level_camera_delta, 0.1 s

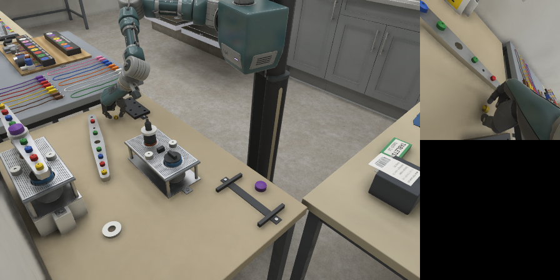R -368 638 1006, -8 96 25, -96 -1 -29, 13, tips 15 27 124, 15 67 126, 6 44 74, -10 40 66, -21 39 59. Base. Camera 1458, -1 60 80, 100 1 0

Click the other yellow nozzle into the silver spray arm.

R500500502483501495499t500500500i500500500m500500499r500500499l500500500 B500500500
